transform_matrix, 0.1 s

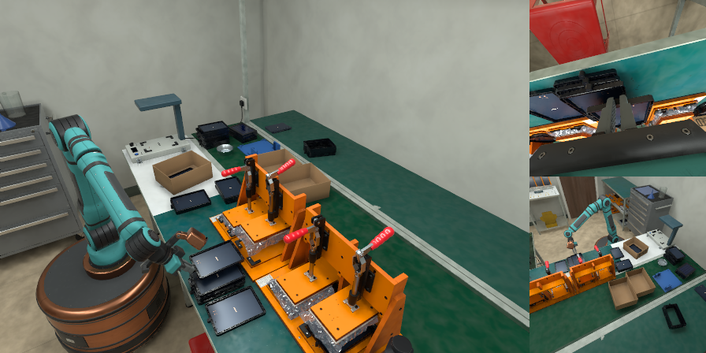R 330 -612 69, 57 1 -82, -1 100 0, 9. Base. Camera 168 -1445 967, 42 73 -54, 86 -51 -1
matrix: -0.820 -0.013 0.572 0.330 -0.008 1.000 0.010 -0.612 -0.572 0.004 -0.820 0.069; gripper: 0.009
base: 0.000 0.000 0.000

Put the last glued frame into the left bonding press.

matrix: -0.816 -0.017 0.578 0.373 -0.012 1.000 0.012 -0.611 -0.578 0.002 -0.816 0.070; gripper: 0.000
